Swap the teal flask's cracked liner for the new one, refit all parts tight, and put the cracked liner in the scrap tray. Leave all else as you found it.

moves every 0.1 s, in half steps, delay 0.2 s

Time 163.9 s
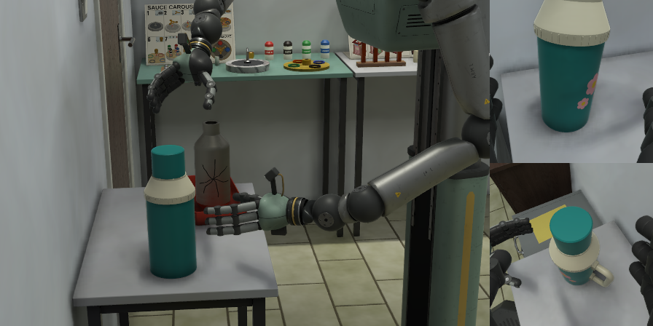C518 R462611691476558422404501529110t500435645i523563647m500563647r477563647e498551818 L488662657408509537537500593126t500576645i523426647m500426647r477426646e621618640

hold
L502498500
hold
hold
hold
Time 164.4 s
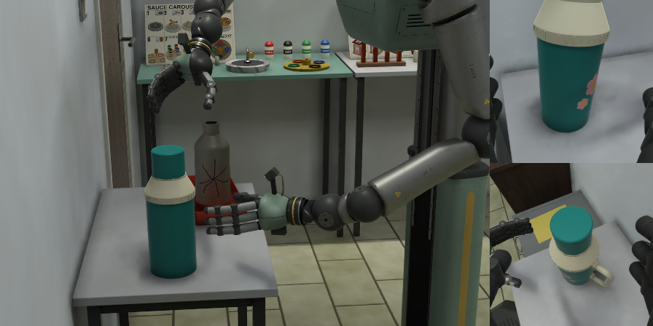C518 R462611691476558422404501529110t500435645i523563647m500563647r477563647e498551818 L488662657408509537537500593126t500576645i523426647m500426647r477426646e621618640

hold
hold
hold
hold
hold
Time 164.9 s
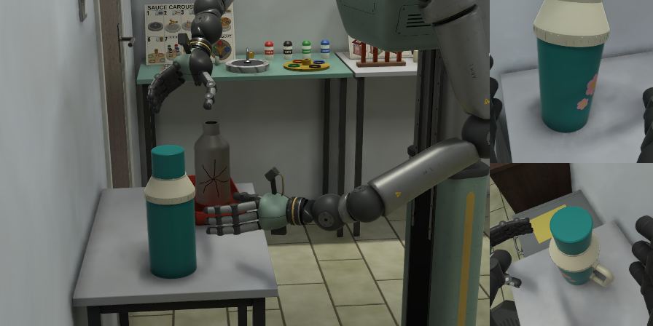C518 R462611691476558422404501529110t500435645i523563647m500563647r477563647e498551818 L488662657408509537537500593126t500576645i523426647m500426647r477426646e621618640

done
